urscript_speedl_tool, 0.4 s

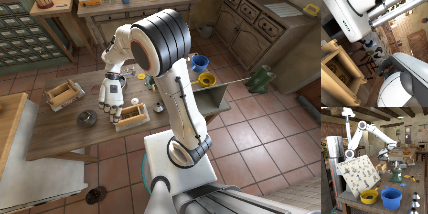R -268 608 291, -40 88 -26, 32 -14 -94, 78, tips 22 -1 176, 21 131 178, 9 64 89, -15 61 79, -31 59 72. Base. Camera 739, 0 88 47, 100 0 0

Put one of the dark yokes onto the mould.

speedl(in_tool([0.025, -0.004, 0.048, -0.01, -0.01, -0.02]), a=5)
rq_move(138)
set_thumb([0.000, 0.000, 0.000])
set_index([0.000, 0.000, 0.000])
set_middle([0.000, 0.000, 0.000])
set_ring([0.000, 0.000, 0.000])
set_little([0.000, 0.000, 0.000])
set_base([0.000, 0.000, 0.000])
